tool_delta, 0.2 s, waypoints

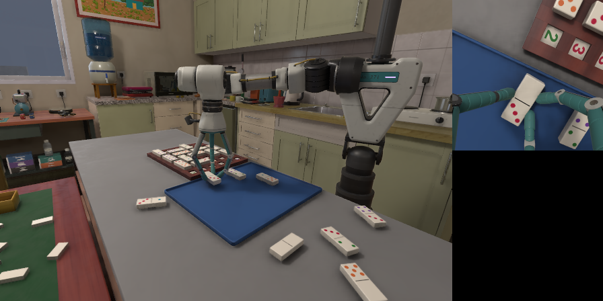R -38 296 672, 0 100 0, 80 0 60, 29, tips 0 -26 199, 13 12 198, -14 12 198. Base. Camera 330, 1 30 95, 100 -2 0

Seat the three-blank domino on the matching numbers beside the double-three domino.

R503502477500500514485t500516496i493487496m504490498
